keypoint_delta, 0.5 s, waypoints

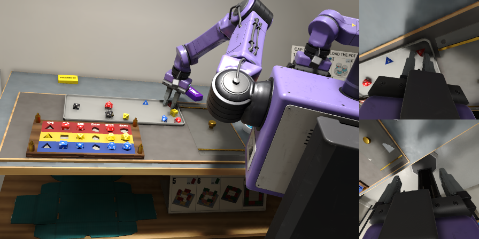R 448 405 963, 0 100 0, 99 0 -15, 94. L 82 635 1201, -13 99 6, 92 14 -36, 22. Base. Camera 1519, 10 50 86, 98 -19 0

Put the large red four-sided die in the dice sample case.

R501500500500500500500500500 L500500500496500502505501498 B500500500
